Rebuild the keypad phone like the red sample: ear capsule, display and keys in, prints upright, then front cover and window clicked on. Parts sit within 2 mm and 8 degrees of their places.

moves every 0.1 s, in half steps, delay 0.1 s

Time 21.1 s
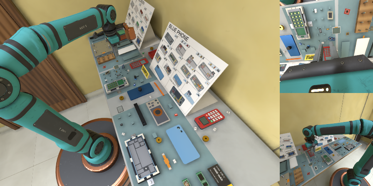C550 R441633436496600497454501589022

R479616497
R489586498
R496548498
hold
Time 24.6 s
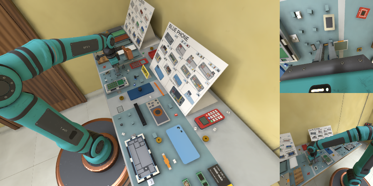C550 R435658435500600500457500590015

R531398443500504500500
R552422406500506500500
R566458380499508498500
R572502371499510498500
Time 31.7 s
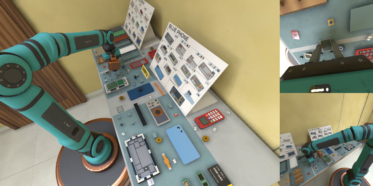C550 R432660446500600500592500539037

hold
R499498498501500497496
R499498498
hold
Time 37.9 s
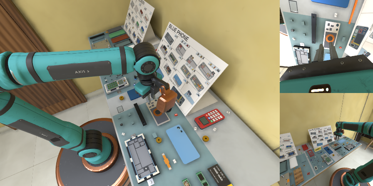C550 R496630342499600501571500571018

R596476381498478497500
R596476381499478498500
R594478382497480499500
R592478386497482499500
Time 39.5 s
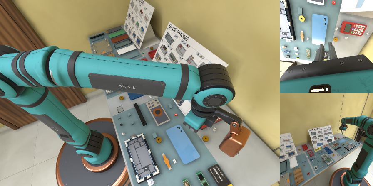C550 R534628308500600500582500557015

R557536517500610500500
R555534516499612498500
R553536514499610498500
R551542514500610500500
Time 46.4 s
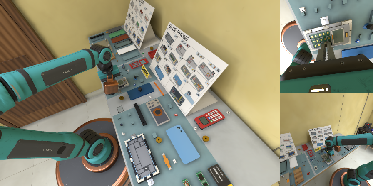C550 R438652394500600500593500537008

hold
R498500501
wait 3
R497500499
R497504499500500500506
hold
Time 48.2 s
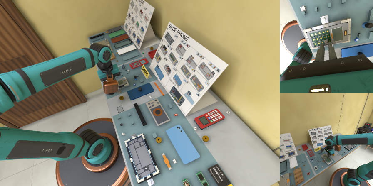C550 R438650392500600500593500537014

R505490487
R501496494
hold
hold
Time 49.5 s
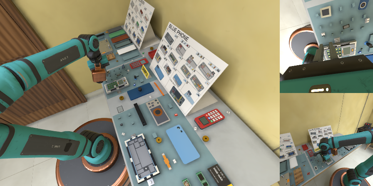C550 R419649413501600499593499537019

R493532505
hold
hold
hold
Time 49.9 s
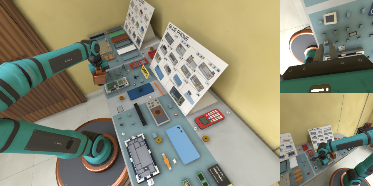C550 R418655414500600500593500537019

R496506508500502500500
R493516515500504500500
R493522515
R496522508
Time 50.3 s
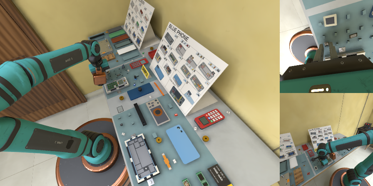C550 R418657416500600500594500535019

R497514502
hold
hold
hold
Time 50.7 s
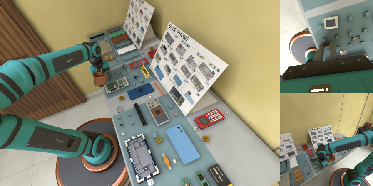C550 R417659417500600500594500535019

R499498498500500500497
hold
R499498498500500500497
hold
R498498501500500500497
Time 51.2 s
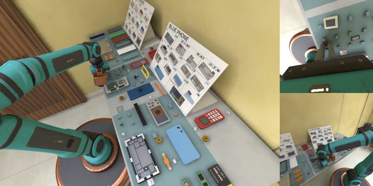C550 R417659416500600500594500535013

hold
R498500501500500500497
hold
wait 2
R499472498
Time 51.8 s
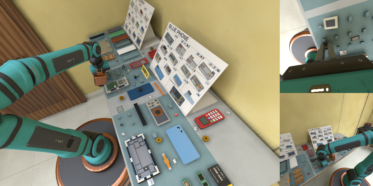C550 R417659417500600500594500535012

R498442497500496500500
R502416489502476499500
R505412479500450500500
R509432467500420500500
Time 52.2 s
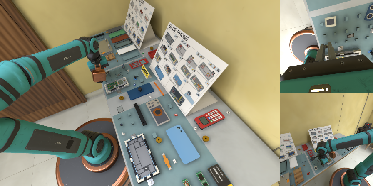C550 R418647415500600500588500547012

R512454460500402500500
R514478457499392498500
R514490457499390498500
R514500457499390498500
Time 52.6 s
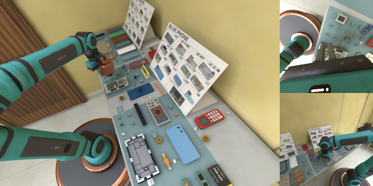C550 R420642409500600500552500586012

R514508454500390500500
R514522457500392500500
R512534460502400499500
R508546473502430499500
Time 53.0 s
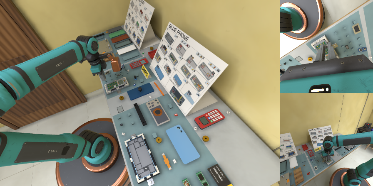C550 R423644401500600500487500599012

R505548482502462499500
R502540492
R501522497499496498500
hold
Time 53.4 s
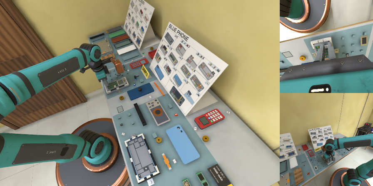C550 R424652398500600500463500593012

R498500501
hold
hold
R498500501500500500505
hold
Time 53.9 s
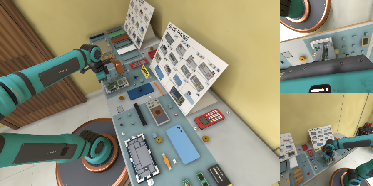C550 R424652398500600500463500593012

R498498501
hold
hold
hold
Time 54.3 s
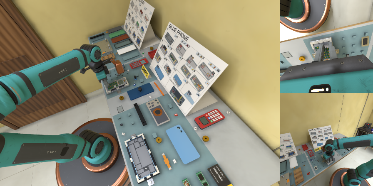C550 R424652398500600500463500593017

R510470500500498500500
R527444501500490500500
R571434505500468500500
R609448508500444500497
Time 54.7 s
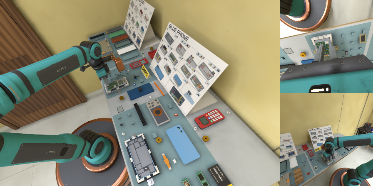C550 R427647398500600500460500592017

R643472511500424500500
R655490511499414498500
R651520508499418498500
R638546507499430498500
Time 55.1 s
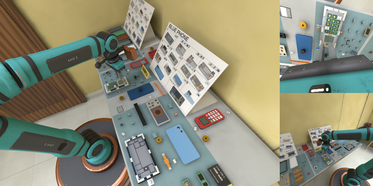C550 R451642400499600500424499565014

R600566504499454498500
R556572503501476497500
R517554500
hold
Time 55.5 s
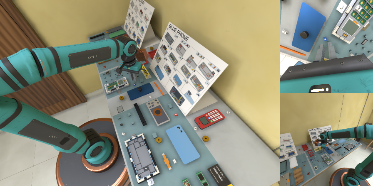C550 R468653401499600500409499542014

hold
R499500498
hold
hold
R495504493500496500500
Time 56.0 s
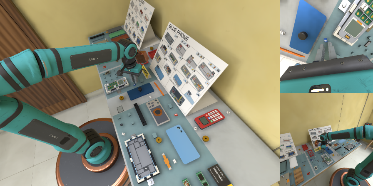C550 R468655401500600500409500542014

R493512486500492500500
R492520484500492500500
R492522488
R497516495
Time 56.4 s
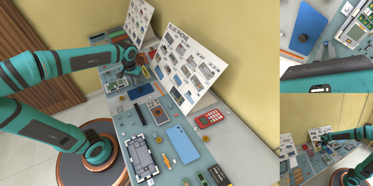C550 R467658399500600500408500539014

hold
R498508497498500501497
hold
R499508498497500499497
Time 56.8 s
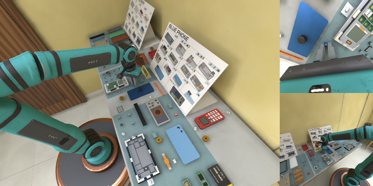C550 R467658399499600501408499538011

hold
R501508497499500498497
hold
hold
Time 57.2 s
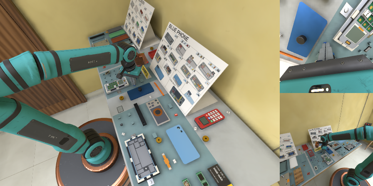C550 R466658400500600501408499538001

hold
R502500496
R503490498497500499516
R506482505
R507476514499500498500
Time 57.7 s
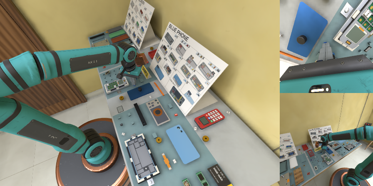C550 R467658399499600501408499538003

R505482514
hold
hold
hold
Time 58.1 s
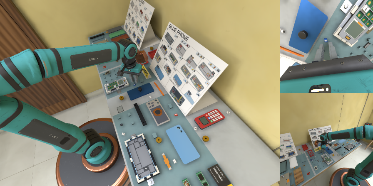C550 R468655401500600500408500538017

R494506492500502500497
R492514484500506500497
R492522484
R495520489
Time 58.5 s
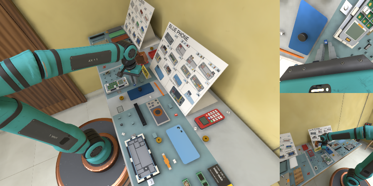C550 R467657400500600500408500540014

R497514495
hold
R498508497500500500497
hold
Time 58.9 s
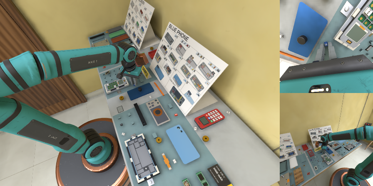C550 R467658399500600501409500540012

R499508496497500499497
hold
R501508497497500499497
hold
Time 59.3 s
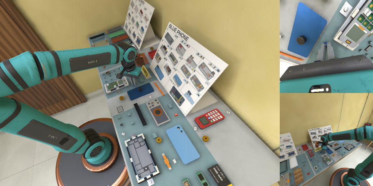C550 R466658400500600501408499540000

hold
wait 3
R504500495
R503492498498500497517
R506484505
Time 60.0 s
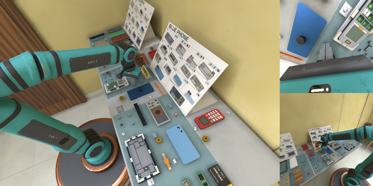C550 R466658400499600501408499540000

R505476514499500498500
R505480514
hold
hold
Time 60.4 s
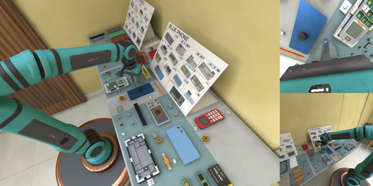C550 R468655401500600500408500540017

hold
R493506490500500500497
R492516484
R492522484
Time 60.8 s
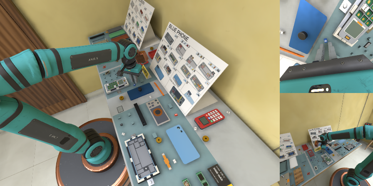C550 R467656401500600500408500540014

R495520489
R497514495
R498508497500500500497
hold
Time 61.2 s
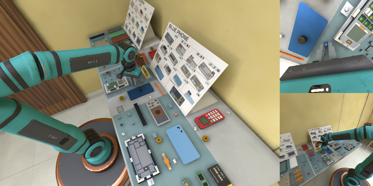C550 R466658399500600501408500540012

R501508497497500499497
hold
R501508497497500499497
hold
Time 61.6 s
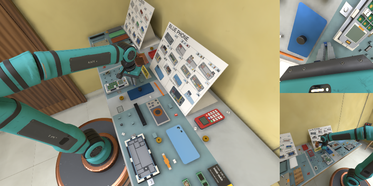C550 R466658400500600500408500540003

R502508496499500498497
hold
hold
R504500495
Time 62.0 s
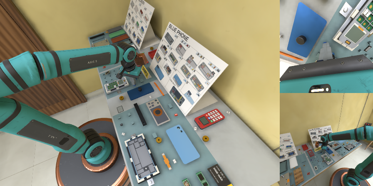C550 R466658400500600501408499539000

R503492498497500499517
R506484505
R506476515
R502476518
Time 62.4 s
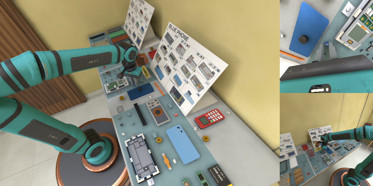C550 R467657400500600500408500540017

R501488509
hold
hold
hold
R494506487502500499497
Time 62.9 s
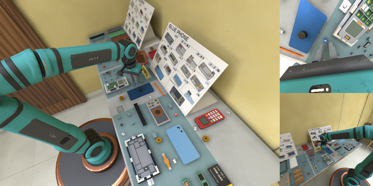C550 R468655401500600500408500539017

R489514476502500499497
R489520476
R493518486
R497514495
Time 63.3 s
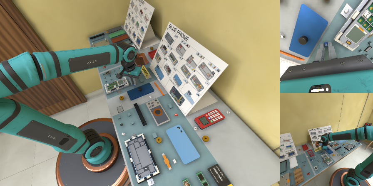C550 R466658398500600500408500539014

hold
hold
hold
R500496500500500500497
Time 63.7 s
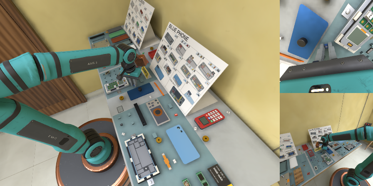C550 R466659398500600500408500539014

hold
R499498498500500500497
R497498499
hold
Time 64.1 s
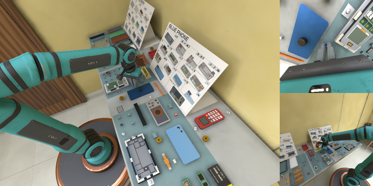C550 R466659398500600500408500539008

hold
R499498498500500500497
R499498498500500500506
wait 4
R497470499
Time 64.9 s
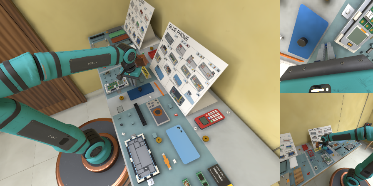C550 R466659398500600500408500539008

R496440501500504500500
R486416500500526500500
R471416500500554500500
R461434503500582500500
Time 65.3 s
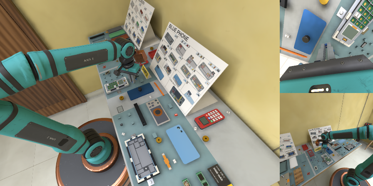C550 R465649398500600500412500547008

R455456502500600500500
R455478502500610500500
R455488502500614500500
R456494503500614500500
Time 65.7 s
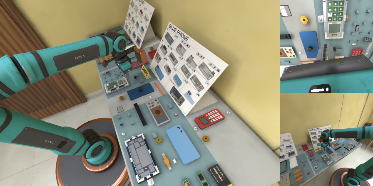C550 R458642399501600500455500589008

R456496503501614502500
R456498503501614502500
R455500502500616500500
R453506503498616501500
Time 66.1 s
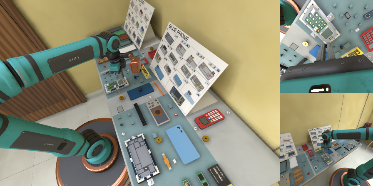C550 R450642399500600501523499597008

R453512503498614501500
R455520504501612502500
R456530503501604502500
R465542502501574502500
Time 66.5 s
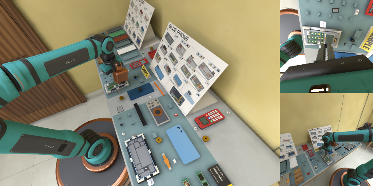C550 R442644400501600500581499559008

R477548501500540500500
R488538501500514500500
R496524501
R497508499
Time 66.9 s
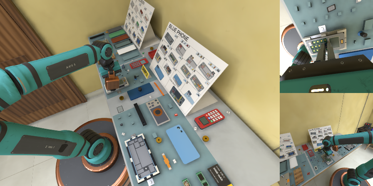C550 R439652400500600500593500537008

hold
hold
R497498499500500500510
R498498501500500500505
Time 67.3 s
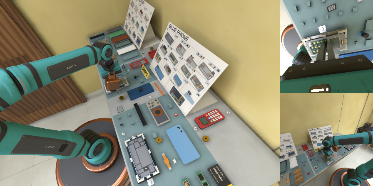C550 R439653400500600500593500537017

hold
hold
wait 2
R499490498
R499482498
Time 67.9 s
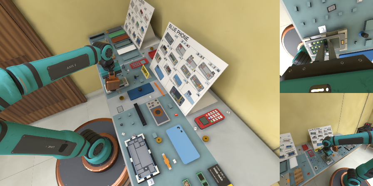C550 R439653400500600500593500537013

R502476492
R503474486
R505476479
R505482479
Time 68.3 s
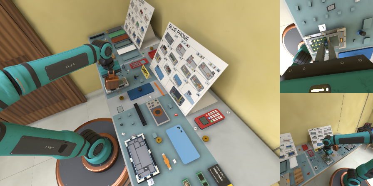C550 R439649398500600500593500537013

R504490485
R501494494
hold
R498498501
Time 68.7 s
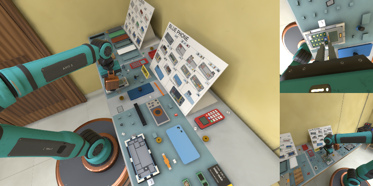C550 R440647396500600500593500537013

hold
R501496497
R517482489
R540466477500502500503
R572466460
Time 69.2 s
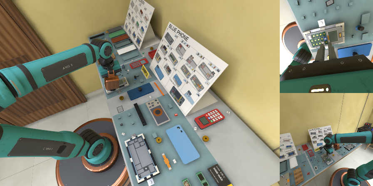C550 R441646396500600500593500537013

R599476447500504500500
R620488435499504498500
R632494427499506498500
R637498424
